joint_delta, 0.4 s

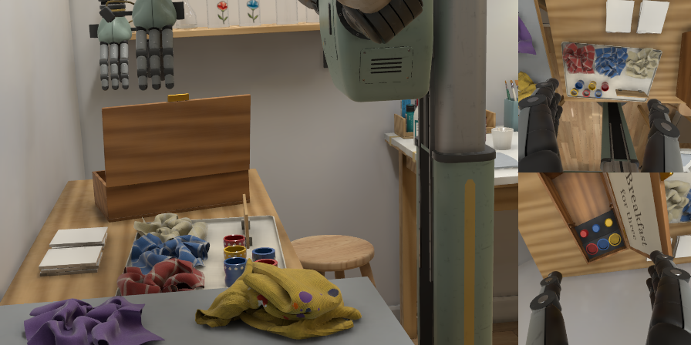R joints 130 33 -134 83 -76 35 41, 595 -311 321, 0 0 -100, 0 100 0, 126, tips 0 -75 145, 23 74 147, 0 74 147, -23 74 147. L joints 141 27 -121 113 -69 39 -99, 466 135 367, 0 0 -100, 0 -100 0, 126, tips 0 76 145, 23 -74 147, 0 -74 147, -23 -74 147. Torso joints 715. Base. Camera 350 1644 511, -4 -98 -22, -100 5 -5

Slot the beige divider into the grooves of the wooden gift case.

R504501504513500499496499t500504500i500496500m500496500r500496500 L502503498500499500496500
